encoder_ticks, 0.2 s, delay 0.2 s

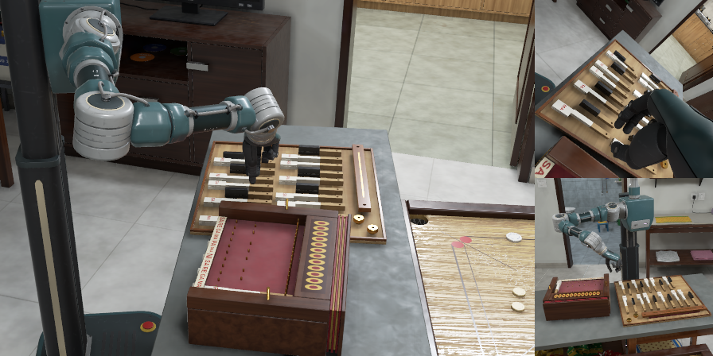R joints 60 85 -69 113 117 -64 -64, 394 -268 171, -1 -1 -100, 13 99 -1, 18, tips 15 31 125, 24 63 126, 6 64 126, -10 41 66, -21 39 60. Torso joints 730. Base. Camera 229 -1686 960, 12 86 -49, 99 -12 2
2733,3011,1258,3337,3374,1324,1324,18,15,31,125,24,63,126,6,64,126,-10,41,66,-21,39,60,730,0,0,2048

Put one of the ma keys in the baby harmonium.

2723,2921,1152,3339,3275,1444,1358,17,15,31,125,23,63,126,6,64,126,-10,41,66,-21,40,59,729,0,0,2048
